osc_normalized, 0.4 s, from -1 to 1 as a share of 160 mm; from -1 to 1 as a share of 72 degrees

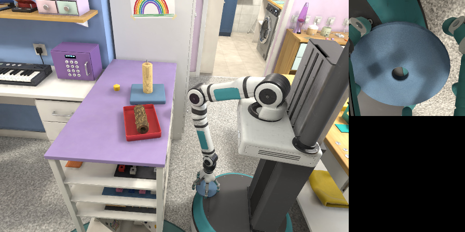R 242 -81 278, -1 0 -100, 12 -99 -1, 144, tips 0 -80 147, 76 -25 147, 47 64 147, -47 65 147, -78 -25 146. Base. Camera 308 875 1505, 14 -80 -59, -98 -20 4

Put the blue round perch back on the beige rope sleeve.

[0.155, -0.050, 0.000, 0.000, 0.000, 0.000, -0.82, 0.000, 0.000, 0.000, 0.000, 0.000, 0.000, 0.000, 0.000, 0.000, 0.000, 0.000, 0.000, 0.011, 0.002, -0.003, 0.000, 0.000, 0.000]
